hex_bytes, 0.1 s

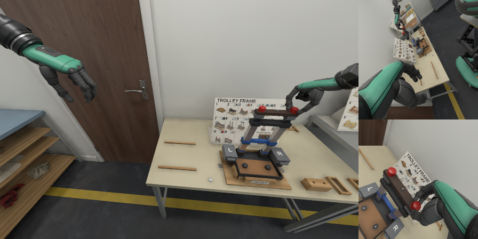R 452 257 394, -1 100 0, -32 0 95, 20, tips 15 29 124, 24 64 125, 6 64 125, -10 40 66, -22 39 59. L -300 166 321, 0 100 0, -100 0 -8, 38, tips 15 -20 125, 24 -73 125, 7 -74 126, -10 -40 66, -21 -39 60. Base. Head 5 35. Camera 1378, 0 62 79, 100 1 0

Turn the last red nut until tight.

8087FF8017FE802A55F9B80C88A7DA7F47C47EE8007C57E88017FF7E680A80E7E780080080080080080099D800800800800800800800800800800800800800800800800800800800800
